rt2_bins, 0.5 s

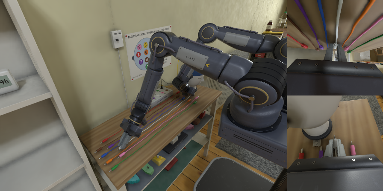R 475 -161 16, 0 -74 -67, -100 0 0, 10. L 473 481 16, -1 74 -67, -100 -2 0, 12. Base. Camera -1 703 577, 66 -56 -50, -68 -73 -9

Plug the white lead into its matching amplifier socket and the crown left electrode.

0 128 129 130 128 128 128 255 128 128 129 128 128 128 254 128 128 128
